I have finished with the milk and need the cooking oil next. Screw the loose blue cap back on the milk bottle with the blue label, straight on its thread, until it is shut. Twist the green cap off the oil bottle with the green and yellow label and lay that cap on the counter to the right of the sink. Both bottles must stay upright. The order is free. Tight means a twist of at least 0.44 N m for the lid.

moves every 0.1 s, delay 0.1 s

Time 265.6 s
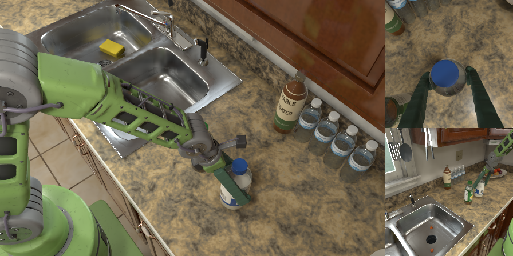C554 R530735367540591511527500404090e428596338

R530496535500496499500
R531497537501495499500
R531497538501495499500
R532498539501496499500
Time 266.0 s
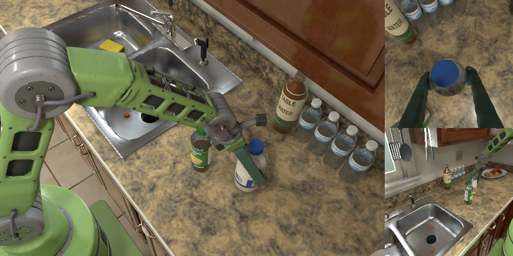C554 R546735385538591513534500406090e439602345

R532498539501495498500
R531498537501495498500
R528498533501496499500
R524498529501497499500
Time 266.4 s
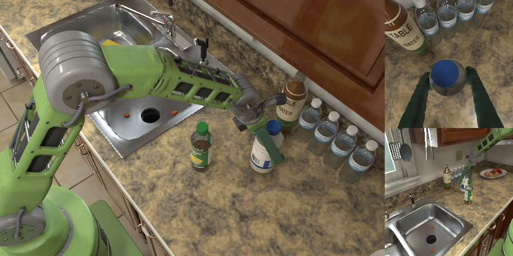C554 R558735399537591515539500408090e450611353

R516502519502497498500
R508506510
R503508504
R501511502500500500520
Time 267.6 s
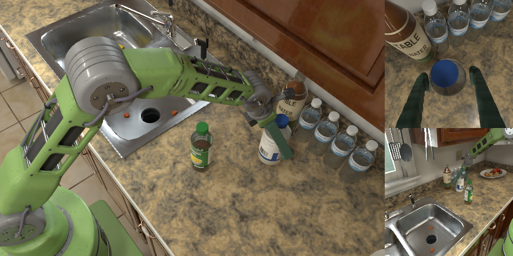C554 R563740406538591518542500409110e456616356

hold
R491496496
R480490491
R470483486
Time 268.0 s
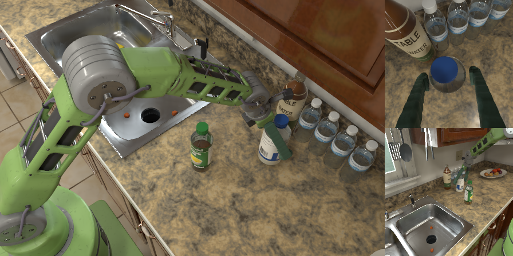C554 R559738404539591518542500409110e452612355

R463480483500501500460
R460476481501504502460
R460471481502509505460
R464465483504520510500
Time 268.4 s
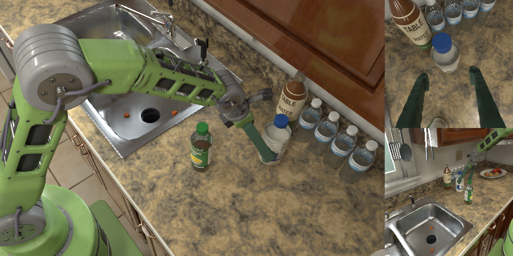C554 R542727396539591518535503406105e436601348

R469460487507529515460
R472456488507535516460
R473456488506537516460
R472460491506540515460
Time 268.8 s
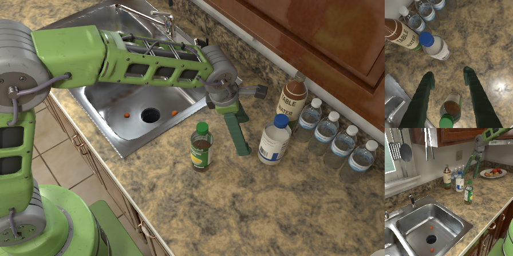C554 R529709390527596512485516403071e425596343

R473469494505542514464
R474483500505543513500
R476496507505545512500
R477503510504545511500
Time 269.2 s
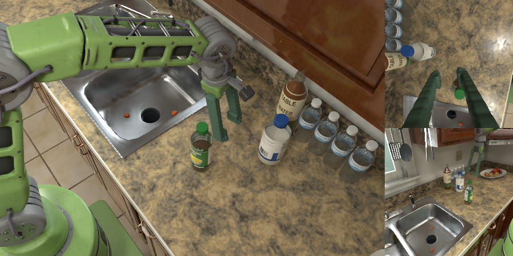C554 R516701391514599507420515442035e421595342

R478505510502544510500
R478505510501545509500
R479506509501544508500
R481505508500539506500
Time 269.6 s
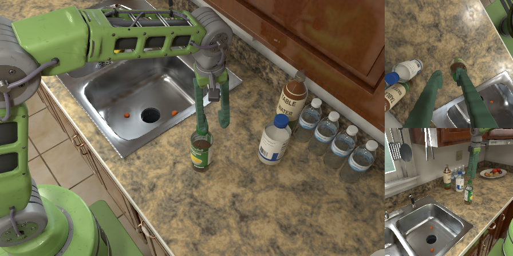C554 R507703395505600503400505496035e422595345

R484504507499533505500
R488503505499524504500
R493502503499515503500
R496501501500507501500
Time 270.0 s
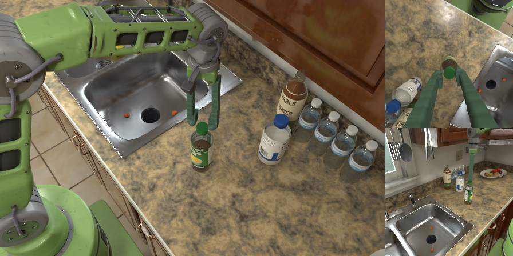C554 R502704397500600500406500534035e423596347

hold
hold
hold
R501500500500500500489
hold
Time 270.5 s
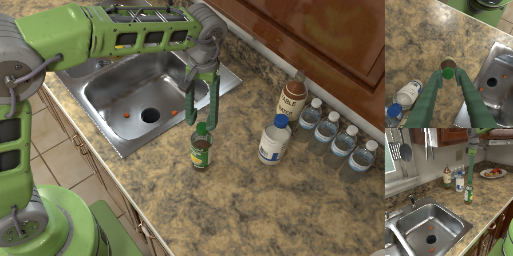C554 R502704397500600500407500536035e423596347

R500500500
hold
hold
hold
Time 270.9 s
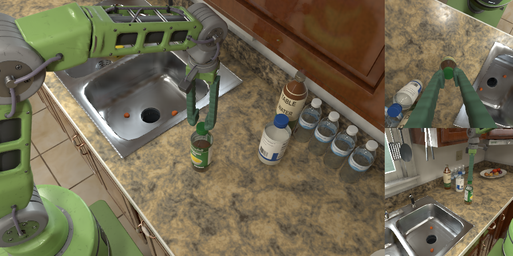C554 R502704397500600500407500536024e423596347

R500501500
R501506500
R502512500
R502515500500500501500
R500515499
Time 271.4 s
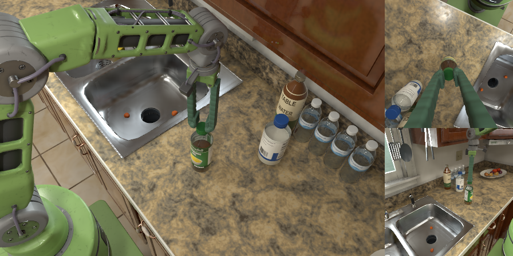C554 R503708397500600500407500536024e425597348

R499516499
R499520499499499501500
R499521499
R499523499499498502500
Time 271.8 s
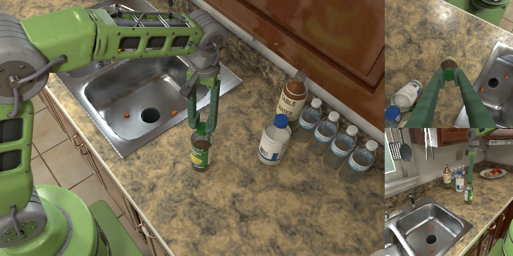C554 R503708397501600500406500535024e425596348

R499523499499497502500
R499524499499497502500
R498525499499496502500
R498525499499495502500
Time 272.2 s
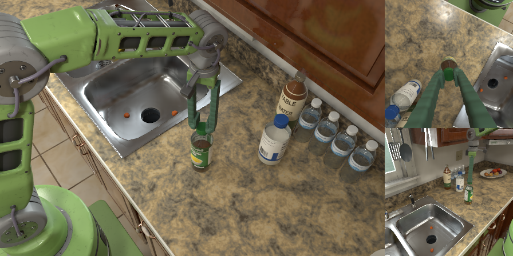C554 R502708397501600501406500533024e425597348

R499525499498493502500
R502502501500501500500
hold
hold
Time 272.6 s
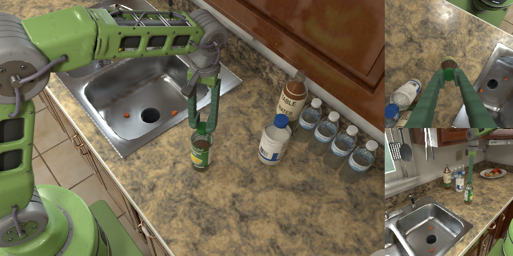C554 R503708397501600501406500533024e424597348

R500503500
hold
R500501500
hold
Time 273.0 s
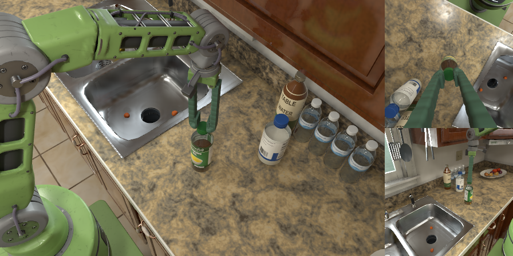C554 R503708397500600501406500533024e425597348

R500500500
R500499500
R499493499499502500500
R498489498499503501500
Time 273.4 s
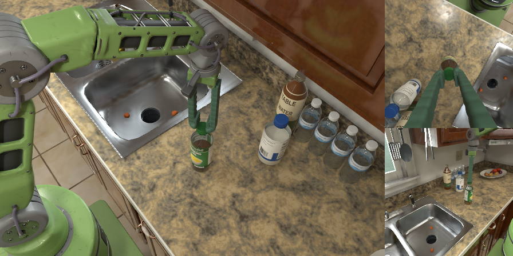C554 R503707397500600500406500534024e424596348

R499492499
R500497500500501500500
R500500500
hold
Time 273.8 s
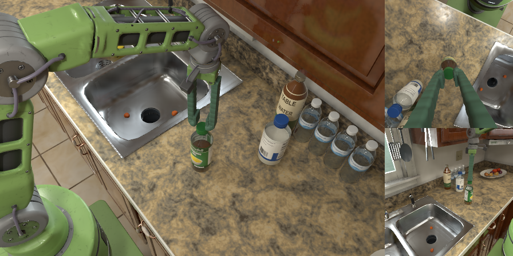C554 R502705397500600500407500536024e424596347

R500502500
R500507500
R500512500
R500514500
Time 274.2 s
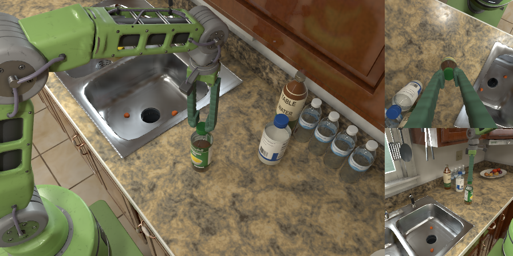C554 R502708397500600500407500536024e424596348

R500514500
R499517499499500501500
R499521499499499502500
R499523499
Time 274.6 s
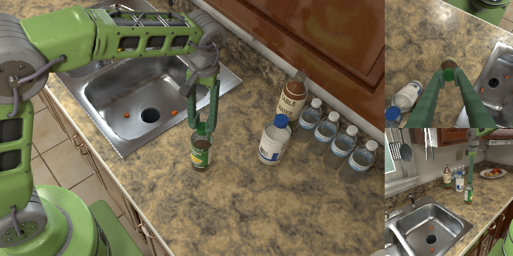C554 R502708397501600500406501535024e425596348

R498525499499498502500
R498525499499496502500
R499525499499495503500
R499525499499494503500
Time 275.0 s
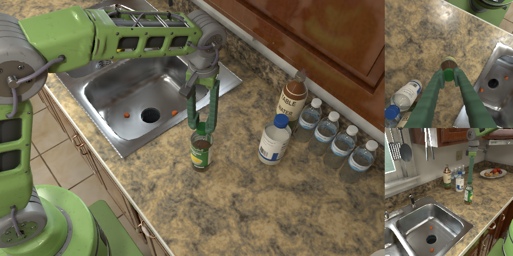C554 R502708397501600501406501533024e425596348

R499525499498493502500
R498525500499492502500
R498525500499491503500
R498525499499490503500
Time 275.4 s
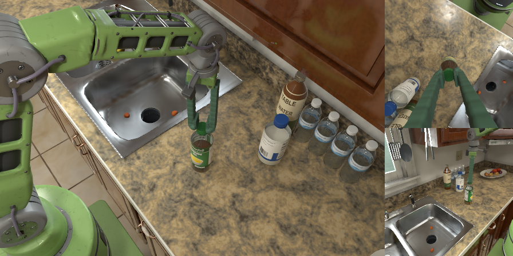C554 R502708397501600500403501524024e425597348

R498525500499490502500
R498525500499489502500
R498525500499488503500
R498524500498487503500
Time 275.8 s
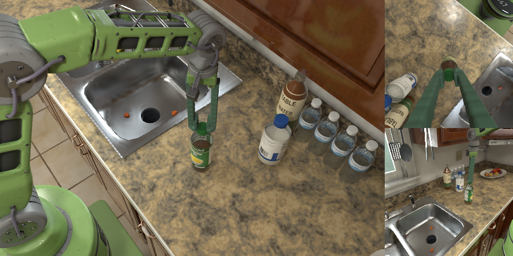C554 R502708397501600501401501511024e424596348

R498524500498485502500
R498523500499483502500
R498523499499482503500
R498522500499481503500
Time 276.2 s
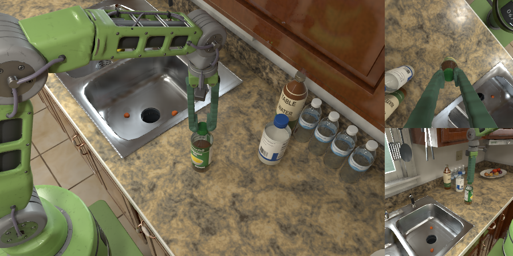C554 R503708397501600500401501489024e425597348

R498521500499481502500
R498521500499482502500
R498521500499484502500
R498521500499490502500
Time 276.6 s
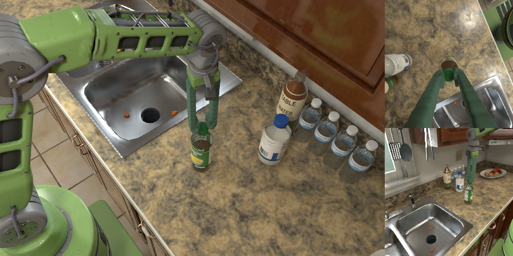C554 R503708397501600500407501464024e424596348

hold
hold
R499514500
R499508499
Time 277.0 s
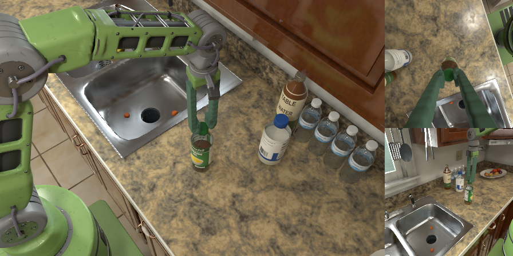C554 R503708397501600500408501461024e424596348

R499503499
R499500499500500501522
R500499500
hold
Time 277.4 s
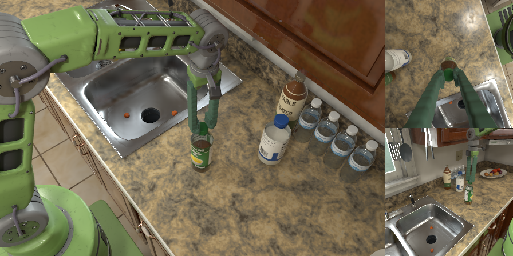C554 R502708397500600500408500461024e424596348

R500500500
hold
hold
hold
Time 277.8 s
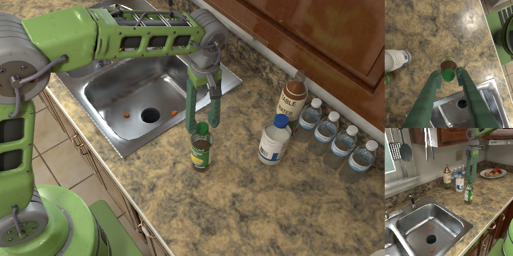C554 R502708396500600500408500461046e424596348

hold
R500501500
R500505500
R500509500
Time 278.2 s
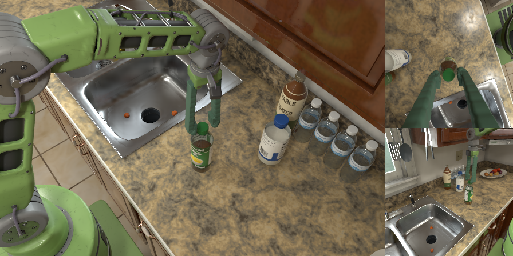C554 R502708397500600500408500461046e425597348

R500510500
R500508500500500500460
R500504500500500499460
R500501500500500499460
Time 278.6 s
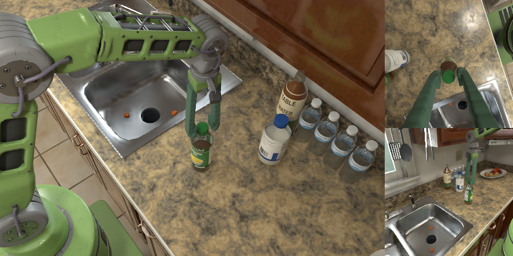C554 R503712397500600500408500461046e425597348

hold
hold
R500501500500500501460
R500500500500500501465
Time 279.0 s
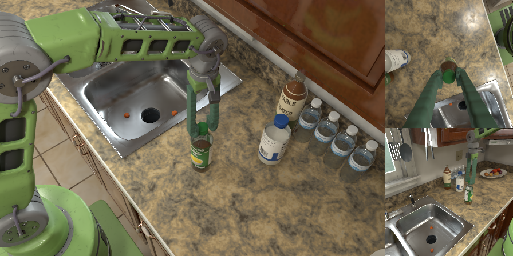C554 R503712397500600500408500461035e425597348

hold
hold
hold
R499501500500497500500
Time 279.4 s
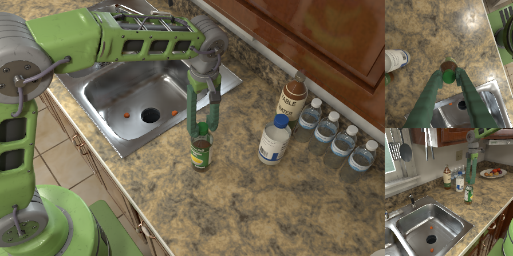C554 R503712397500600500408500461034e425597348

R500505500500486500500
R500509500500473500500
R500510500500460500500
R499509499500451500500
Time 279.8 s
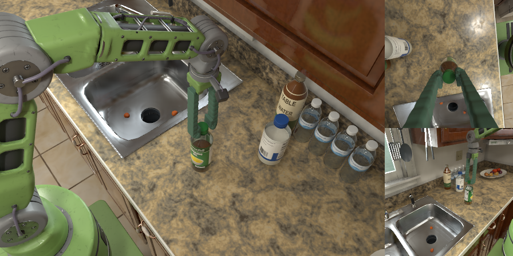C554 R503712397500600500429500430034e426597349

R499508499500447500500
R499507499499447500500
R500507499499447500500
R500506499499446501500
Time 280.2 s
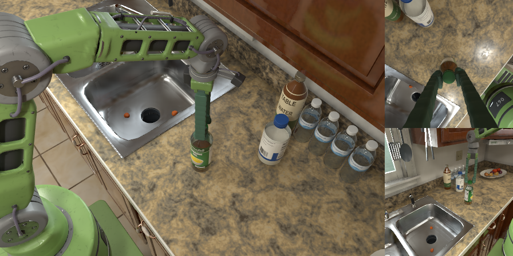C554 R503712397501600500500500400034e425597348

R500506499499446501500
R499506499499446500500
R499506499499446500500
R499506499499446500500
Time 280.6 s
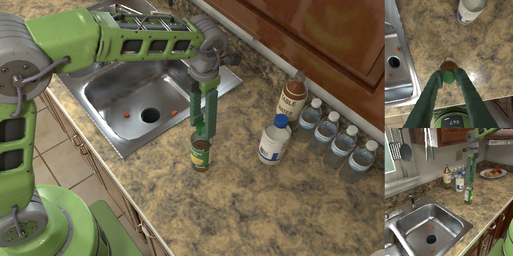C554 R502711397501600500573500432034e425597348

R500506499499446501500
R500506498499446500500
R500506498499446500500
R500506498499447500500
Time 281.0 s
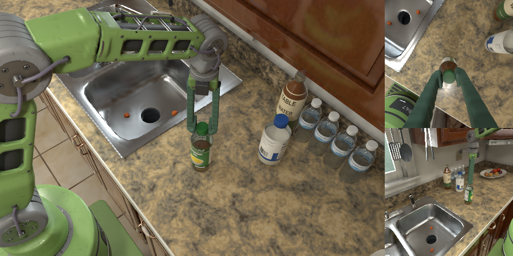C554 R502711397500600501600500506034e425597348

R500506499499447500500
R500506499499446500500
R500506499499446500500
R500506499499446500500
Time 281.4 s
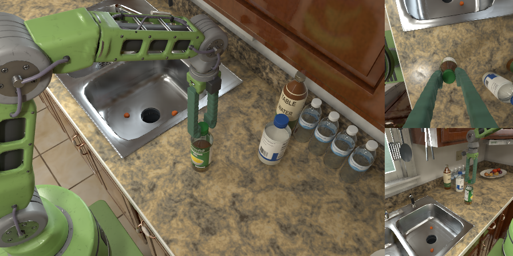C554 R502711397500600500565500576034e425597348

R500506499499446500500
R501506498499448500500
R501506498499455500500
R500506499500465500500
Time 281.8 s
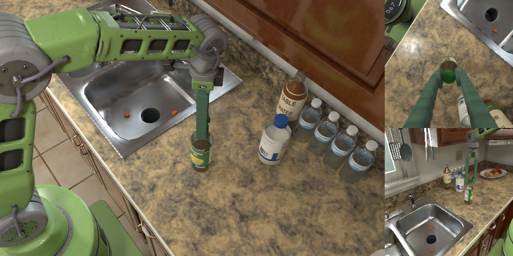C554 R502711397500600500489500599034e425597348

R500502499500480500500
R501497499
R501489500
R500483500
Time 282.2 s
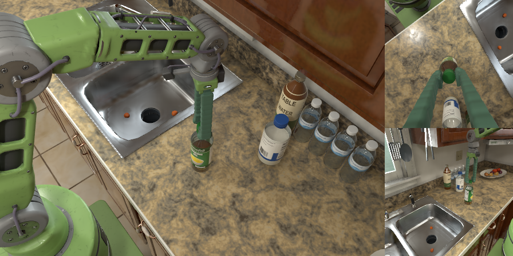C554 R502709397500600500478500598034e424596348

R500482500
R500486500
R500492500
hold
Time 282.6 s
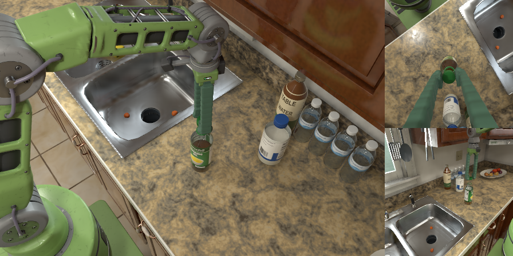C554 R502703397500600500478500598034e423596347

hold
hold
R493500496500508500500
R485500492500518500500
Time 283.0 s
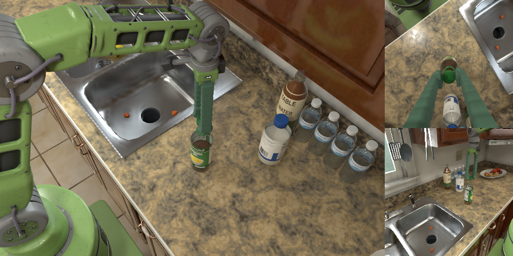C554 R501703396500600500483500598034e422595346

R477499487500528500500
R471500483499536501500
R468503481499542501500
R468507482500545501500
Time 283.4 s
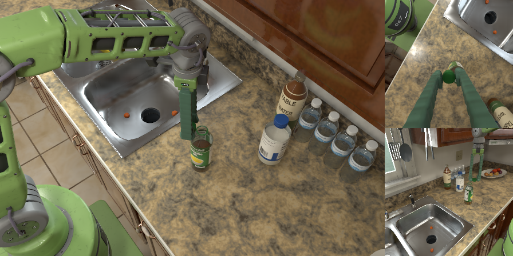C554 R489703389501600500534500594034e411592340

R474517485500546501500
R482529489499546501500
R490541494499546501500
R494549497500546500500
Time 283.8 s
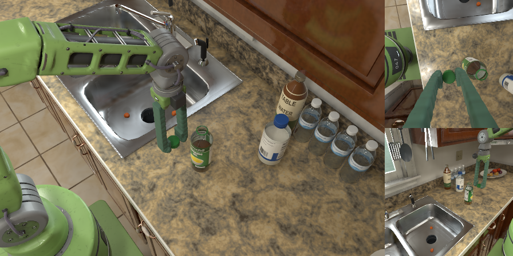C554 R481716384500600500587500549034e408591338

R496552498500546500500
R497552498500546499500
R497552498500546499500
R496551498501545499500
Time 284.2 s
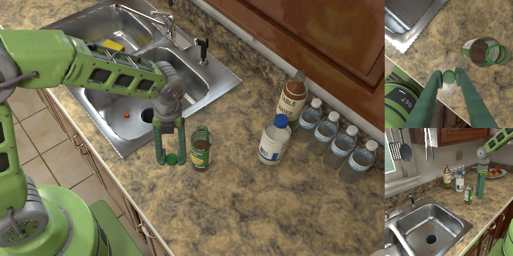C554 R479739383499600499598501481034e418594344

R496547498501541499500
R497542498500534499500
R498534499500521499500
R500526500501509499500
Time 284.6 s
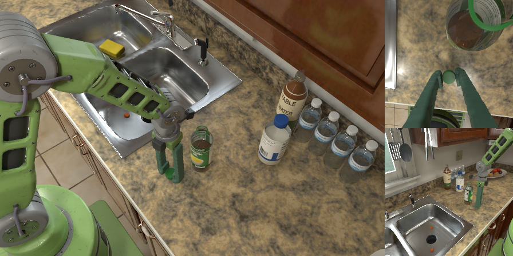C554 R478758383500600499577500437034e429599351

R500518500
R500512500500500500516
R500506500
hold
